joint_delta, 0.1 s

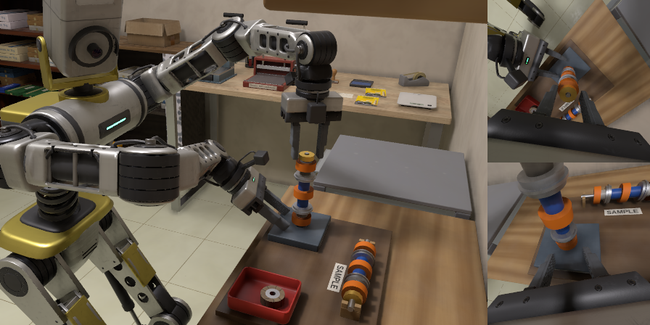R joints 98 12 -108 111 -141 75 102, 484 43 45, 76 16 -63, 21 -98 0, 54. L joints 123 6 -116 56 -51 93 160, 523 50 201, 0 0 -100, 90 45 0, 42. Torso joints 334. Base. Camera 648 -786 554, -27 87 -41, 95 31 2

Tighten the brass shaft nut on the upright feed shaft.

R495500496494507493496500 L496499506495495504465460 B500500500
